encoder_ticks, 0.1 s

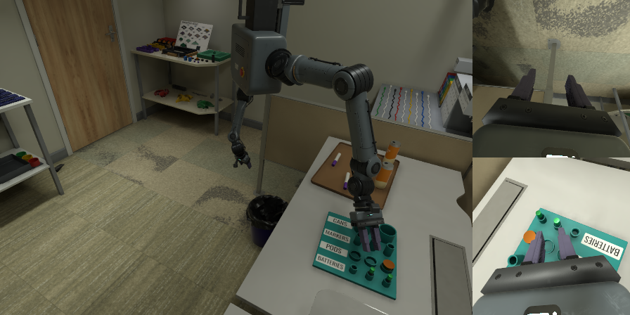R joints -30 107 -49 89 -21 -27 19, 135 -844 822, -7 -70 -71, -99 14 -4, 29. L joints 8 19 -125 58 34 -62 131, 70 222 440, 42 28 -87, -56 83 0, 60. Torso joints 404. Base. Camera -517 -1295 1581, 27 79 -56, 96 -29 4
1703,3267,1493,3058,1807,1738,2260,29,2136,2267,624,2704,2434,1347,3541,60,404,0,0,2048

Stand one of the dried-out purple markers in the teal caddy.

1734,3318,1498,3145,1781,1786,2340,29,2135,2266,626,2701,2432,1349,3542,60,405,0,0,2048
